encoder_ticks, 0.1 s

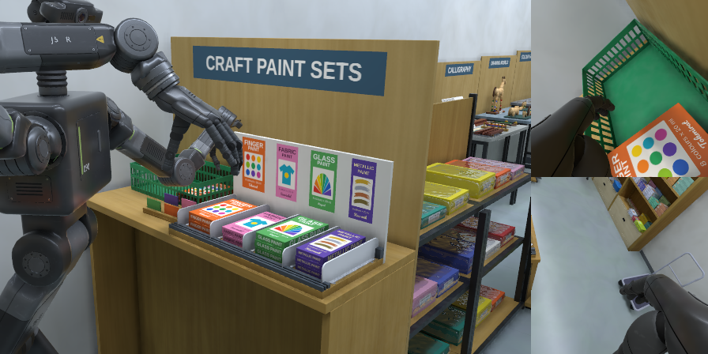R joints 4 122 18 119 106 -61 40, 382 -326 405, 0 0 -100, 100 0 0, 96, tips 15 -12 123, 21 106 124, 4 106 125, -13 107 122, -28 104 102. L joints 37 33 48 75 -53 -114 61, 230 706 142, -5 -7 -100, 81 -58 0, 96, tips 15 24 116, 21 -118 117, 4 -119 118, -13 -119 114, -28 -116 93. Torso joints 380. Base. Camera 515 -1161 613, -3 96 -26, 100 3 2
2088,3436,2254,3405,3250,1353,2499,96,15,-12,123,21,106,124,4,106,125,-13,107,122,-28,104,102,2475,2421,2598,2899,1447,748,2744,96,15,24,116,21,-118,117,4,-119,118,-13,-119,114,-28,-116,93,380,0,0,2048

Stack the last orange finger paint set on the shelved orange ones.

2088,3436,2254,3405,3250,1353,2499,96,15,-12,123,21,106,124,4,106,125,-13,107,122,-28,104,102,2471,2411,2605,2897,1444,761,2753,96,15,24,116,21,-118,117,4,-119,118,-13,-119,114,-28,-116,93,380,0,0,2048
